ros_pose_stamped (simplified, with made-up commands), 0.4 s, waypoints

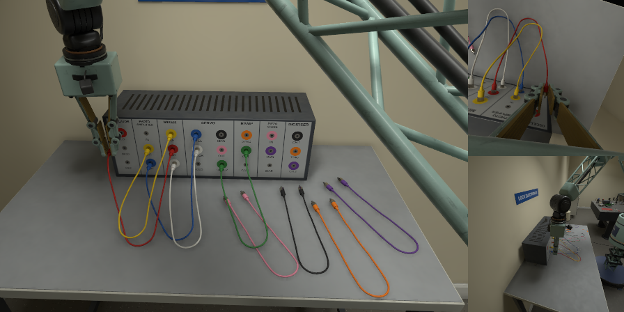R 743 607 150, 5 1 -100, -11 99 1, 12. Base. Camera -8 254 619, 84 2 -55, 3 -100 0
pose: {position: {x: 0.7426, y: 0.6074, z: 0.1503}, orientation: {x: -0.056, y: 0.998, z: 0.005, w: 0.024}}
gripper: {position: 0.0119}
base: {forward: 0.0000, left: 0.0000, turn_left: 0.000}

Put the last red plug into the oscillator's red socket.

pose: {position: {x: 0.7696, y: 0.5930, z: 0.1735}, orientation: {x: -0.002, y: 1.000, z: -0.002, w: 0.025}}
gripper: {position: 0.0000}
